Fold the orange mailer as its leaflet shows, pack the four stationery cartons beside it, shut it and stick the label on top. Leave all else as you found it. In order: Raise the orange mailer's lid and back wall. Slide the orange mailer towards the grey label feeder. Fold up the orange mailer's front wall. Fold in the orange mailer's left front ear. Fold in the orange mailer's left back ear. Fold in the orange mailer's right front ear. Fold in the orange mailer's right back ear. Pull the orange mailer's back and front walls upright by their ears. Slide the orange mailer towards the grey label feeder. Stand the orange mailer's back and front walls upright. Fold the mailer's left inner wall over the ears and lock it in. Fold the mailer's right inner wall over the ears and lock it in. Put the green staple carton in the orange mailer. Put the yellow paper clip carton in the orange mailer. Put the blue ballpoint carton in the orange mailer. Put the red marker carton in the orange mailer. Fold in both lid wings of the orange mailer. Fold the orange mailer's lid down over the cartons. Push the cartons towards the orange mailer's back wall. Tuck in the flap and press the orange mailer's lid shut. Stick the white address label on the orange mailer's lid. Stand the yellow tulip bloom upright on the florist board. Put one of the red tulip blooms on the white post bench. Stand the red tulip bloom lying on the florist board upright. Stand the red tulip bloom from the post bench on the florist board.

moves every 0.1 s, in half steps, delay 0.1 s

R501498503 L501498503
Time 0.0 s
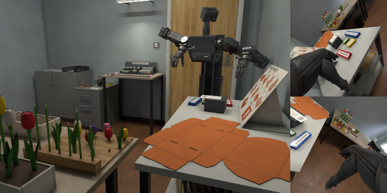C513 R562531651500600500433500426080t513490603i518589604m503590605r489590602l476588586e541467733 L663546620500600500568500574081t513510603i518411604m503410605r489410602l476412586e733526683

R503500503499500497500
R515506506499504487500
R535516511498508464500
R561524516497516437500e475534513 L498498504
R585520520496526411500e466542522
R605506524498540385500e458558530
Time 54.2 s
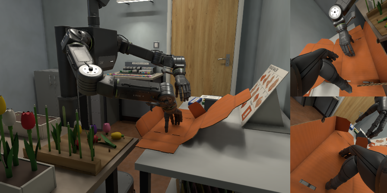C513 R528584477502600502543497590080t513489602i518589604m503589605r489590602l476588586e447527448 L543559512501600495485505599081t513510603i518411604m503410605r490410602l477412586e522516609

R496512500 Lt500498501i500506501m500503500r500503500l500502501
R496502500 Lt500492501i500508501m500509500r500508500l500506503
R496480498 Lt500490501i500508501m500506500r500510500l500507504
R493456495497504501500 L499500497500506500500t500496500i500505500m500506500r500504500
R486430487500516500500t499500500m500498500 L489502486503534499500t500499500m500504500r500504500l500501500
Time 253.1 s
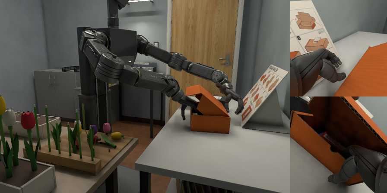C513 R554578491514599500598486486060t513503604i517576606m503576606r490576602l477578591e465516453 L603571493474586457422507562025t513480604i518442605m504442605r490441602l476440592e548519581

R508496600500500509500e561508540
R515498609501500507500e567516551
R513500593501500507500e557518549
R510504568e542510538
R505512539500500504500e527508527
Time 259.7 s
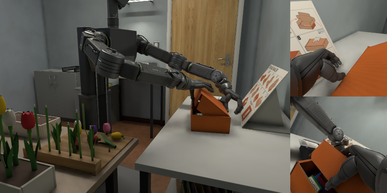C513 R569554505546583532583447519080t513489603i518589604m503590605r490590602l477586587e466512452 L602571493474586457422507562025t512479605i518442605m504442605r490441602l476440592e548519583

hold
Lt502502500
Rt497504501
R501500503494502499500
R507502510464506502500 Lt502503500
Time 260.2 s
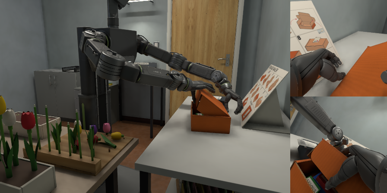C513 R570555504547582532582446519080t513490603i517589604m503590605r490590602l477586587e466514453 L602571494474586457422507562024t513479605i518442605m504442605r490441602l476440592e548519583

R511502516432512505500e552456516
R509504515428508510500e561444520
R505504509442500512500t497503500e555440520
R497508503463488514500 Lt501504500
R492512499479482517500
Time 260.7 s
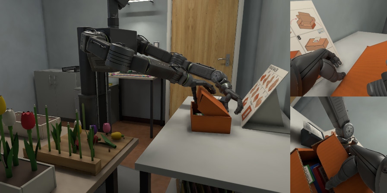C513 R572557506542590495586462534080t512490603i517589604m503590605r490590602l477586587e474506455 L602571494474586457422507562024t513479604i518442605m504442605r490441602l476440592e548519583

R488514497489480515500
R486516496493482512500t498503500
R486520498496486509500i502498501
R486520498497490507500i503496502 Lt501503501
R485520500498494510500t494502500i503493503
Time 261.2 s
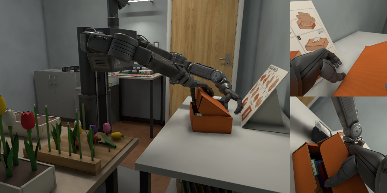C513 R569560505536593494583471547080t516492603i514595602m503591605r490590602l477587586e478497456 L602571494474586457422507562025t513480604i518442605m504442605r490441602l476440592e548519583

R486518498500496515500t492502500i504491504
R485510494503502523500i504492503
R480502487506508531500t498503501i502493503m500498500r500496500l500498501 Lt502501500
R477500488508514536500t500504502m500497501r500494500
R476500494508518536500t500505501i500492503 L497494503t500499500
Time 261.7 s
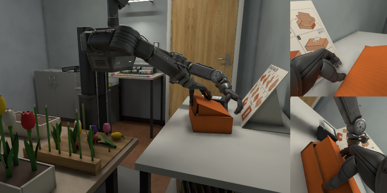C513 R566562503522597496587482545080t513491603i518593603m503591605r490588602l477585587e480491458 L602571493474586457422507562027t514482605i518442605m504442605r490441602l476440592e548519583

R477504503507520534500t500504501i500492503m500497501l499500500e525460527 L504478502t499498499
R478508510506520531500t500506501r500505500l499505497e517492516 L510458502
R479512513504518526500t500495499i500499500m500499499r500504500l499504498e508514506 L507444514501498498500t499499500
R482514512503516519500t500493499i500503499m500501499r500504500l499505497 L501436533504494495500
R485512509502514514500r500502500 L491436570508490492500e545458612
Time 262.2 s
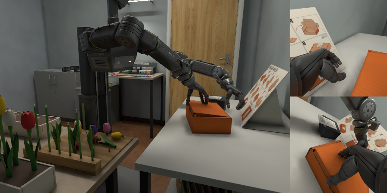C513 R561564504499600500595501531080t513494604i518586605m503589605r490588602l477585587e484483462 L604564494475587457421507561026t513480604i518442605m504442605r490441602l476440592e550517584

R489510510501510512500i500504498m501500500 L483434608513488490500
R492506508i500501499m501498501 L470434647516484488500
R496500505 L466436662519482487500
R495482502m501497502 L470454622514486489500
R496464498m501496501 L483476564
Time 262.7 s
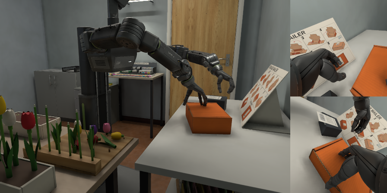C513 R559565505493600501596506526080t513489603i518586605m503591605r490590602l477585587e484484462 L600550521488593464415509553026t513480605i518442605m504442605r490441602l476440592e557506616

R497448481m500498500
R498444460m500500499
R495442428m500501500
R494444410
R495460428
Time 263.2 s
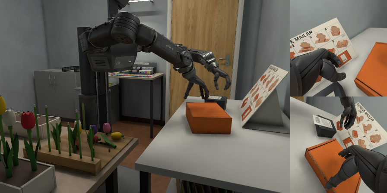C513 R559554497493600501596506526080t513489603i518586605m504589605r490590602l477586587e480479459 L599549526490594466415509551026t513480605i518442605m504442605r490441602l476440592e557504624

R495480463
hold
hold
hold
hold
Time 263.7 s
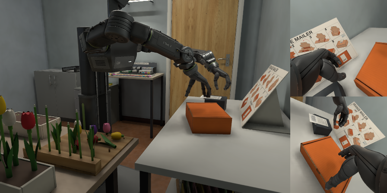C513 R559550490493600501596506526080t513489603i518586605m504589605r490590602l477586587e475478455 L599549526489594466415509552026t513480605i518442605m504442605r490441602l476440592e557504624

hold
R496500498
L498500499
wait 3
B501501504
B505503516
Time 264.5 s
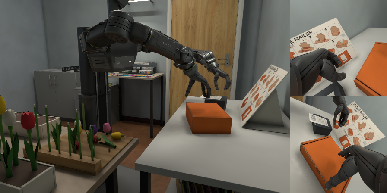C513 R559551490493600501596506526080t513489603i518586605m504589605r490590602l477586587e475479455 L599549526489594466415509552026t513480605i518442605m504442605r490441602l476440592e557504623

B510505533
B515507548
B518510558
B519511564
B519511565
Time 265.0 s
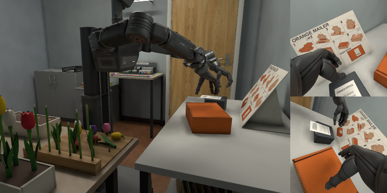C513 R576551506493600500592506539080t513489603i518586605m504589605r490590602l477586587e498479461 L611549548494594465409509539026t513480605i518442605m504442605r490441602l476440592e556504639

B518510560
B516509551
B512506538
B506503521
hold
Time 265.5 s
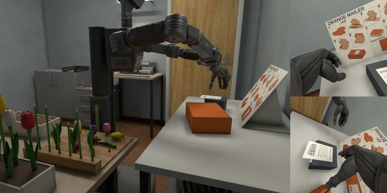C513 R597551537493600498582507557080t513489603i518586605m504589605r490590602l477586587e530478476 L623549585502593464402509519026t513480605i518442605m504442605r490441602l476440592e550504662

hold
hold
hold
hold
hold
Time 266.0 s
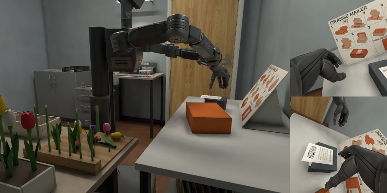C513 R597550538493600499581506558080t513489603i518586605m504589605r490590602l477586587e531479477 L623549586502594465402509518026t513480605i518442605m504442605r490441602l476440592e549504663

hold
hold
R496498498
hold
L498498499
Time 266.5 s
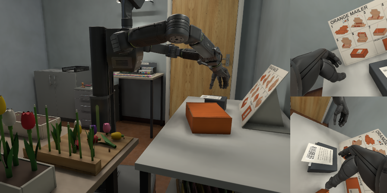C513 R598551538493600499581506558080t513489603i518586605m504589605r490590602l477586587e531479477 L623549586502594465402509518026t513480605i518442605m504442605r490441602l476440592e549504663

hold
R496500500501500498500t500502501i500499500m500498500r500498500l500497502
R479504508505506485500t500507501i500494500m500492500r500492500l500493504
R455512522510510467500t500511501i500491500m500488500r500488500l500489504e479512469
R435518535517514457500t500512501m500488500r500488500l500489503e465566445
R423520540521520448500i500491499m500488500r500488500l500488501
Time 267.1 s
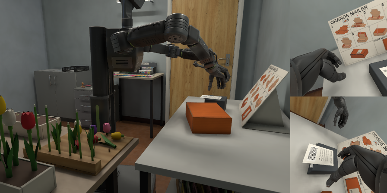C513 R594552541505600501584495555069t513496604i517577606m504580605r490580602l477575592e530478474 L623549586502594465402509518026t513480605i518442605m504442605r490441602l476440592e549504663

R425518541522530440500t500505499i500490500m500488500r500488500l500491499
R425512546524540436500t500504498i500489500m500488500r500488500
R423508551525546439500t500508499i500488500m500488500r500488500l499493499
R433504547522542451500t500511500i500489500m500490500r500490500e496622540
R447502540518534464500t500512500i500494500m500495500r500495500e501596546
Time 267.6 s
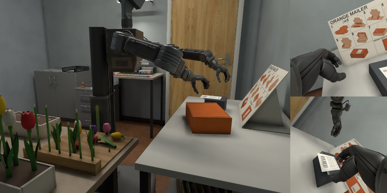C513 R579556551547588509583452529040t513509604i517562606m504562605r490562602l477561591e522508467 L623549586502594465402509518026t513480605i518442605m504442605r490441602l476440592e549505663

R457502538514526473500t500511500i500497500m500497500r500497500e483606547 L497500501
R461504533512524479500t500503499i500496499m500497499e434654550
R465506526509524480500t499500500i500499500m500499500e400672559
R482528512507522470500t500501500e387650553
R502556501505514454500t500507499i500497499m500499500e395610545
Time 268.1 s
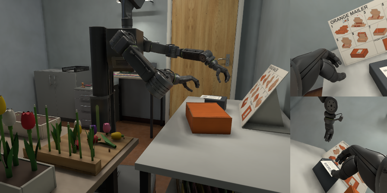C513 R571556559565576507575435508025t513518604i517556605m504557605r490557602l477559592e513536477 L623549586502594465402509518026t513480605i518442605m504442605r490441602l476440592e549504663

R515568500502506451500t500503500i500501500m499500500e417576535
R520562500501500457500t500503500i500498500m500499500e440552532
R521544503500500470500t500499501i500502501m500501500e468532528
R521528503500500480500i500501500e488516521
R515514500
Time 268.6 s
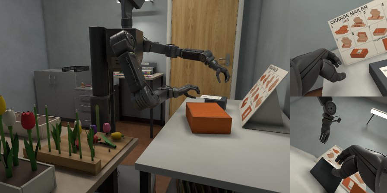C513 R575566559584554506554416503021t513522604i517555605m503556605r490557602l477559592e497554485 L623549586502594465402509518026t513480605i518442605m504442605r490441602l476440592e549504663

hold
hold
hold
R517498501t500502500i500499500m500499500r500499500l500499500
R534498502t500506500i500495500m500495500r500495500l500495500
R542498503
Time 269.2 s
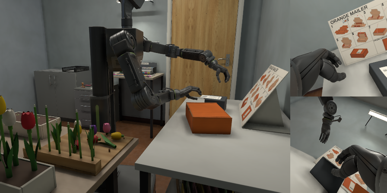C513 R577568559586550505550414503022t513522605i517556605m503557605r490557602l477559592e497554487 L623549586502594465402509518026t513480605i518442605m504442605r490441602l476440592e549504663

R536498503t500506500i500495500m500495500r500495500l500495500
R522498501t500505500i500495500m500495500r500495500l500495500
Rt500505500i500495500m500495500r500495500l500495500
Rt500505500i500495500m500495500r500495500l500495500
Rt500506500i500495500m500495500r500495500l500495500
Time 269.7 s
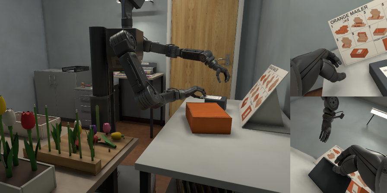C513 R585568560586550505550414503006t513530605i517549605m503549605r490549602l477551592e500554489 L623549586502594465402509518026t513480605i518442605m504442605r490441602l476440592e549504663

Rt500505500i500495500m500495500r500495500l500495500
Rt500504498i500498499m500499499r500494500l500495500
Rt501509496i500495497m500498498
Rt502515493i499492496m500497497r500498499
Rt501514494m500497498r501496498
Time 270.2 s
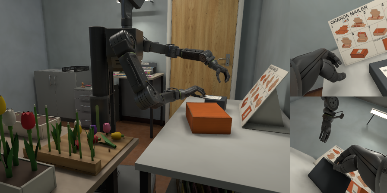C513 R584567560586550505550414503000t513533605i518546606m503546606r489543603l476544592e501554489 L623549586502594465402509518026t513480605i518442605m504442605r490441602l476440592e549504663

Rt501512496i499492497
Rt501511496r501496498
L498498499
R498500499500500500500
hold
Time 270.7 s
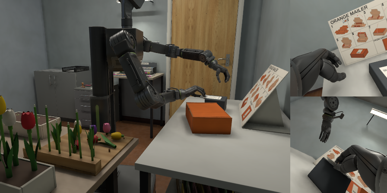C513 R585567560586550505550413503000t513536604i517546605m503546605r490543602l477543592e501554489 L623549586502594465402509518026t513480605i518442605m504442605r490441602l476440592e549504663

hold
R498496499 L490488458495518517500t500506500i500494500m500494500r500494500l501493500
R496490498 L481476415488536532500t500511500i500489500m500488500r500488500l501488500
R495480498 L470466384485546535500t500512500i500488500m500487500r500488500
R490472498 L461464376485544528500
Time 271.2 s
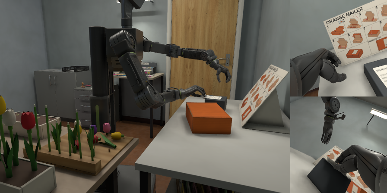C513 R585567560586550505550413503000t513536604i517546605m503545604r490542602l477543592e501554489 L622548581491592463404501527036t513485605i518436605m503437605r490436602l477434592e552504658

R486462498501500498500r500499499 L454464377487534519500l500496500
R483454499e505492489 L451466378488524512500
R481446498501500492500e506492487 L448468381490514509500
R478438499501500487500e505492489 L445470382491506505500l500499500
R477428498500500480500e502494490 L440474384492494503500
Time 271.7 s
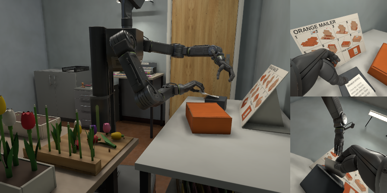C513 R582558559587549505549413503000t513537604i517546605m503545604r490540601l477543592e501553487 L612540553467585459414491550052t513493605i518429605m503428605r490428602l477426592e558504641

R470424493502500477500e498492484 L434476386493484501500
R444446469499494478500e473484453 L427482387492472499500
R416476443496488483500t500510496r500501501e444470419 L421490391493464497500
R399496421495484487500e424452394 L418506394490462489500
R397500411494482489500e418434389 L417522396487470481500
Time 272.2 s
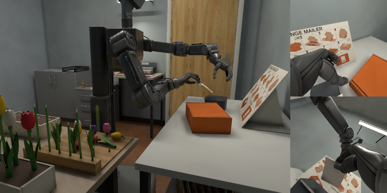C513 R573546555593536508536407505000t513537604i517546605m503546604r490541601l477543592e496550479 L598536528473583451408492539052t513493605i518428605m503428605r490428602l477425592e560500629

R400498404493482490500e415414390 L425544403482498466500
R406494402493480490500e415396395 L435558415482522457500
R414488397492480492500e418376403 L457548444487526464500
R423484392492478492500 L476526474
R441480382492478494500 L493506497497506492500
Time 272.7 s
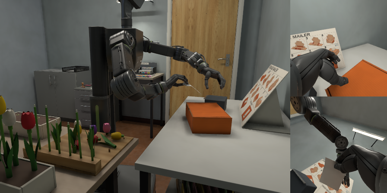C513 R553545536594530518528405513000t513537604i517546605m503546605r490542602l477543592e478530455 L584544508491581442408515535052t513493605i518428605m503428605r490428602l477425592e558509617

R459480375493478497500
R486486369494480499500
R510494369496482500500
R541508378497486503500 L499500502
R560522393498490504500 L500500500
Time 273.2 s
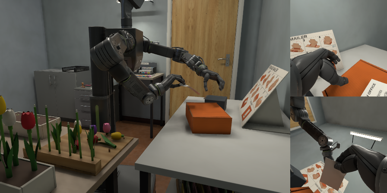C513 R544541507590529533522405522000t513537604i517546605m503546605r490542602l477543592e464501444 L582546506493580441410521539052t513493605i518428605m503428605r490428602l477425592e558511617

R562524424500496504500 L502502496
R550522456500498504500 L504504491
R538518478500500504500 L503508488
R532516486 L504508486
R530516487501502503500 L504508486
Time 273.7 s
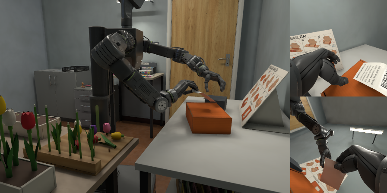C513 R555545491587531538523406524000t513537604i517546605m503546605r490542602l477543592e466502444 L583547505493580441410521539052t513493605i518428605m503428605r490428602l477425592e557511615

R532516488501502503500e530514502 L506508485
R529520489e541504501 L507512484
R518528493500500496500t500509496i500491496r500499499e547510503 L511518470
R508540497498500490500 L517526457
R500542500498500490500 L521530448
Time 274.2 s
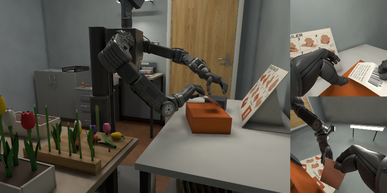C513 R562550488587532538524406523000t513537604i517545605m503546605r490541602l477543592e473505445 L585550500493580441410521539052t513493605i518428605m503428605r490428602l477425592e556512610

R497538501499500493500 L522532444
R497528503 L522532444
R498522504 L520530450e462514422
R498512504 L513520466
hold
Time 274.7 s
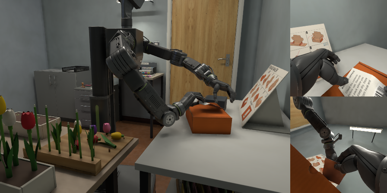C513 R562558488588527538519405523000t512536603i517545605m503546605r490541601l477543592e478510447 L590557488492580441410521540052t513493605i518428605m503428605r490428602l477425592e550514594

hold
hold
hold
hold
hold
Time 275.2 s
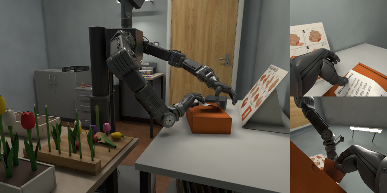C513 R562559488588528538520405524000t512536603i517545605m503546605r490541601l477543592e479511447 L591558485493580441410521539052t513493605i518428605m503428605r490428602l477425592e548515591

L498498505
R500496504
hold
hold
L498498504
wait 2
Ri500492497m501496498 L497508503
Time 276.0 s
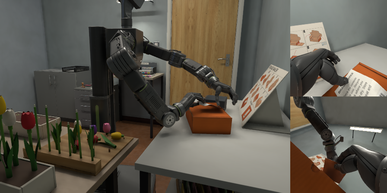C513 R563559488588528538520405524000t512536603i517545605m503546605r490541601l477543592e479511447 L592559486493580441410521539052t513493605i518428605m503428605r490428602l477425592e549515591

L494524504
L492534503
L494532504
L497522503
L498512504500500500500
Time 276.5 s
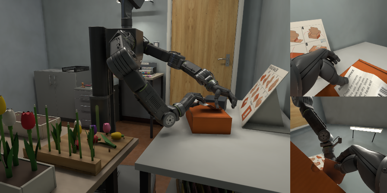C513 R563559488588528538520405524000t512536604i518545605m504545604r490541601l477543592e479511447 L591563486493580441410521539052t514493605i518428605m503428605r490428602l477425592e547518591

hold
Lt495501499
Lt493501499
Ri499493497
Rt500505499i499497499m500498500 Lt492501500
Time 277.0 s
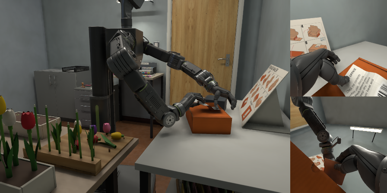C513 R563559488588528538520405524000t512536604i518545605m504545604r490541601l477543592e479511447 L591564486492580441410520539051t517492604i518428605m503428605r490428602l477425592e547518591

Rt500499500i501500500m500501500 Lt491502500
Ri500501500r500501500l500501500
Rt500498500i500502500m500502500r500502500l500502500 Lt490502500
Rt500498500i500502500m500503500r500503500l500503500
Rt500497500i500503500m500504500r500504500l500504500 Lt490502500
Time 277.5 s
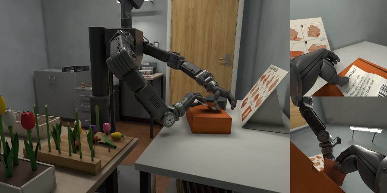C513 R563559488588528538520405524000t512534604i518546605m504546604r490541601l477544592e479511447 L591564486492580441410520539051t515492604i518428605m503428605r490428602l477425592e547518590

Rt500490500i500507500m500507500r500511501l500508500
Rt501489500r500509501l500511500 Lt490502500
Rt501489500r500508501l500508500
Rt501492500l500505500 Lt489503499
Rr500503500
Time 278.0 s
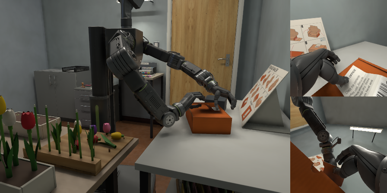C513 R562559488588528538520405524015t512525604i518553605m504553605r490552602l477554592e479511447 L590564486492580441410520539051t514492605i518428605m503428605r490428602l477425592e547518590

R499500502
R499504502500500504500t501500501m499501501
R497512501500500511500 Lt488504498
R496516500502500516500t502502501
R493516501501502518500t502503501
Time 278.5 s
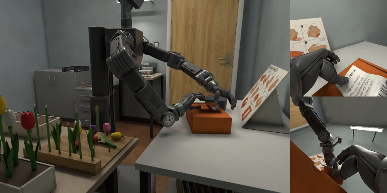C513 R562560488588530538522405524022t512520604i518554605m503555605r490555602l477557592e479511447 L591564486492580441410520539052t513493605i518428605m503428605r490428602l477425592e547518590

R487512501502504516500t501503500 Lt489503499
R480506500501508513500t500503500
R470500498501512512500
R458498497500514511500
R447494496501518512500 L501500503
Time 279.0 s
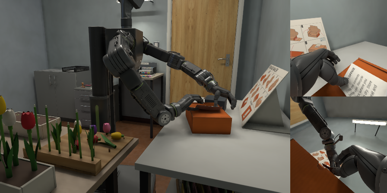C513 R560562488585539535533408522019t513523605i518554605m503555606r490555602l477557592e475508446 L590564486492580441410520539052t513493604i518428605m503428605r490428602l477425592e547518590

R441486496501520512500t502502499 L501490503t488497499
R447476487499524513500 L480486506495494491500t487492499
R462466472495528511500t502502499 L445488506487484485500t491492499
R478460460491530511500 L440496508482482486500t496495499
R485460454489532510500t501500500 L460508506t500499500
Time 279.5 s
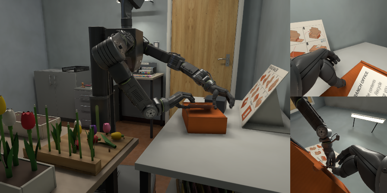C513 R549559484586547520545412515017t513525604i518554605m503555606r490555602l477557592e465501444 L587563486496579439410523536051t504492603i518428605m503428605r490428602l477425592e547522593

R486458452489532510500 L483516504493494495500t503500501e486526502
R487458450490532509500t500499500 Lt505502501e493508497
R489460451488532508500t499499500 L498506499t505505501
R489460449488532508500 L499492497t504507501
R491470461490526507500t499499500 L482486507495496496500t503509501
